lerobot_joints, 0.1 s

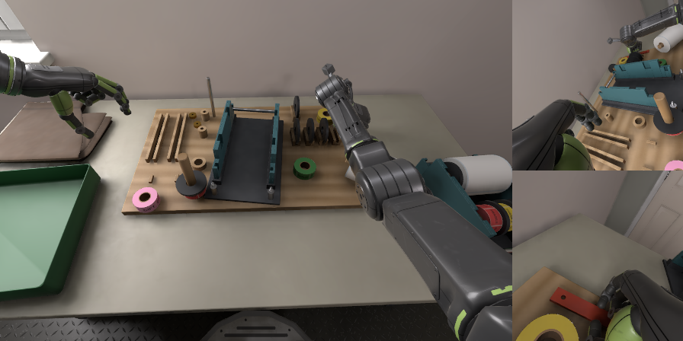R joints 61 2 -18 33 -23 -82 101, 692 -289 14, 26 -1 -97, 8 -100 3, 8, tips 18 30 106, 18 63 108, 6 44 68, -10 40 60, -21 39 55. L joints 76 75 -64 100 110 -61 -22, 486 306 220, 6 -19 -98, -71 69 -17, 68, tips 15 -5 124, 24 -88 125, 6 -89 126, -10 -40 66, -22 -39 60. Torso joints 344. Base. Head 0 52. Camera 98 2 546, 62 0 -78, 0 -100 0
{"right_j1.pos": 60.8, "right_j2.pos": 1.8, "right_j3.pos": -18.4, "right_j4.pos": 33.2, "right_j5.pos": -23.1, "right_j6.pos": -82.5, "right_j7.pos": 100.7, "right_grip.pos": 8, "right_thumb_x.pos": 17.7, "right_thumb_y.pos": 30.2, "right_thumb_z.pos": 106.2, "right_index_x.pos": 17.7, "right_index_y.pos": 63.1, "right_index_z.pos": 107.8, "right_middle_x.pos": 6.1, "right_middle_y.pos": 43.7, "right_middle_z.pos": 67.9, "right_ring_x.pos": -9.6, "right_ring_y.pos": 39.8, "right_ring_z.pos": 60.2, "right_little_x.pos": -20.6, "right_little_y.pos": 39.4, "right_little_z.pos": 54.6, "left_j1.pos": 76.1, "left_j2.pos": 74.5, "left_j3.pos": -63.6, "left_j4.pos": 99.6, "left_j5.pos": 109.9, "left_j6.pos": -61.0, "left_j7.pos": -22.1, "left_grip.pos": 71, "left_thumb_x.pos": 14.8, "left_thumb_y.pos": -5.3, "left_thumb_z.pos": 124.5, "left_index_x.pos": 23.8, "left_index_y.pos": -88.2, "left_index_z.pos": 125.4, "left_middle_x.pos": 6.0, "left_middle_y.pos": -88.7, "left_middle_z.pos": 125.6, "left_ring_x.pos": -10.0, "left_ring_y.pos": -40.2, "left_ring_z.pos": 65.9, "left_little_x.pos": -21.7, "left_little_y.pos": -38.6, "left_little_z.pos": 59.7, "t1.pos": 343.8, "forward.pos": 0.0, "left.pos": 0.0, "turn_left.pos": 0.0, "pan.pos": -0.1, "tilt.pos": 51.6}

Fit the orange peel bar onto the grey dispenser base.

{"right_j1.pos": 60.9, "right_j2.pos": 1.8, "right_j3.pos": -18.4, "right_j4.pos": 32.9, "right_j5.pos": -23.2, "right_j6.pos": -82.4, "right_j7.pos": 100.7, "right_grip.pos": 0, "right_thumb_x.pos": 17.6, "right_thumb_y.pos": 37.0, "right_thumb_z.pos": 103.2, "right_index_x.pos": 18.8, "right_index_y.pos": 55.0, "right_index_z.pos": 104.5, "right_middle_x.pos": 6.1, "right_middle_y.pos": 43.7, "right_middle_z.pos": 65.3, "right_ring_x.pos": -9.6, "right_ring_y.pos": 40.3, "right_ring_z.pos": 57.5, "right_little_x.pos": -20.6, "right_little_y.pos": 39.4, "right_little_z.pos": 53.2, "left_j1.pos": 76.1, "left_j2.pos": 74.5, "left_j3.pos": -63.6, "left_j4.pos": 99.5, "left_j5.pos": 109.9, "left_j6.pos": -61.0, "left_j7.pos": -22.1, "left_grip.pos": 71, "left_thumb_x.pos": 14.8, "left_thumb_y.pos": -5.6, "left_thumb_z.pos": 124.5, "left_index_x.pos": 23.7, "left_index_y.pos": -88.7, "left_index_z.pos": 125.4, "left_middle_x.pos": 5.9, "left_middle_y.pos": -89.3, "left_middle_z.pos": 125.5, "left_ring_x.pos": -10.0, "left_ring_y.pos": -40.1, "left_ring_z.pos": 65.6, "left_little_x.pos": -21.4, "left_little_y.pos": -38.6, "left_little_z.pos": 59.7, "t1.pos": 343.7, "forward.pos": 0.0, "left.pos": 0.0, "turn_left.pos": 0.0, "pan.pos": -0.1, "tilt.pos": 51.6}
